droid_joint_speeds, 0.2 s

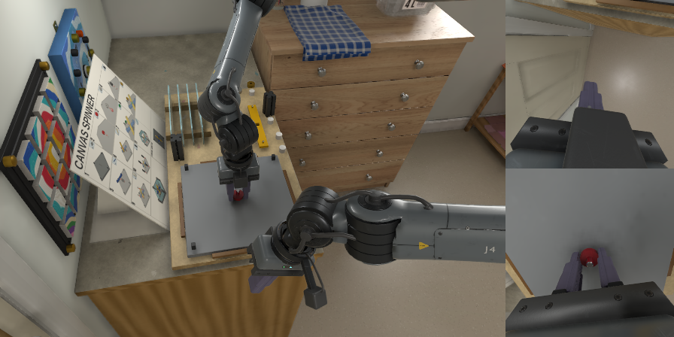R joints 26 16 -80 74 -51 -52 33, 276 -39 857, -1 0 -100, -100 0 1, 28. L joints -31 32 -19 115 -4 -57 -50, 291 250 965, 37 0 -93, -93 0 -37, 0. Torso joints 786. Base. Camera 373 506 1572, -16 -65 -74, -98 19 4

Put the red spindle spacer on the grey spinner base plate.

[0.00, -0.03, -0.04, -0.09, 0.10, 0.05, -0.07, 1.00, 0.00, 0.00, 0.00, 0.00, 0.00, 0.00, 0.00, 1.00, 0.000, 0.000, 0.000, 0.00]
